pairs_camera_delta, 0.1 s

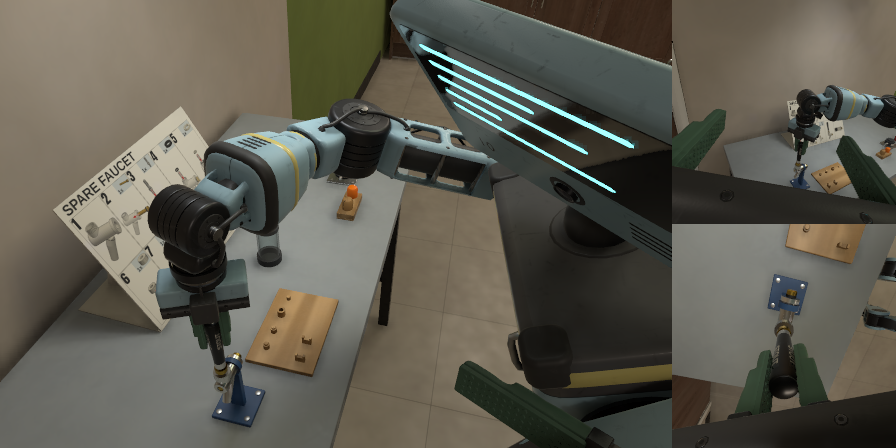R -171 159 730, -1 79 62, 98 -12 16, 21. L 42 115 270, -71 -38 59, 70 -32 64, 110. Base. Camera 795, 1 -79 -62

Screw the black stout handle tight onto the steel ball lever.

R: position x=+0 y=-1 z=-1 rotation rx=-0.2 ry=+19.6 rz=+15.5 grip=-6 | L: position x=+0 y=+0 z=+0 | base forward=+0 left=+0 turn_left=+0.0
